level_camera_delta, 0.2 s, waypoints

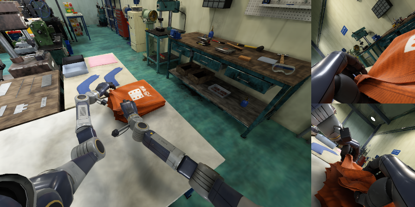R -183 505 502, -33 70 64, -32 -72 62, 25, tips 15 29 124, 21 68 125, 4 70 125, -12 66 122, -28 68 109. L -302 505 684, 22 75 63, -25 67 -70, 33, tips 15 -23 124, 21 -70 125, 4 -71 125, -12 -71 121, -28 -73 110. Base. Head 8 42. Camera 1395, 0 67 74, 100 0 0

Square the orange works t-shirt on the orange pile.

R503500495499500499504t500495500i500502500m500500500r500505500l501505500 L495500495499500500499t500500500i500500500m500500500r500500500l500500500 B500500500 E500500
